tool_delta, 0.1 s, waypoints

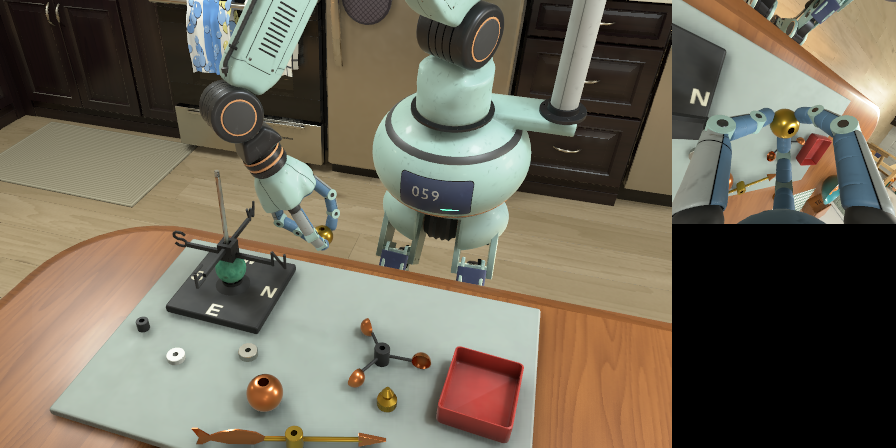R -31 571 760, 46 89 8, 84 -40 -36, 28, tips 0 -21 146, 19 11 146, -20 11 146. Base. Camera 720, 0 59 81, 100 1 0

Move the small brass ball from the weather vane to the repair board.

R495513571501501497485t500519491i475486484m528487483 B500500500
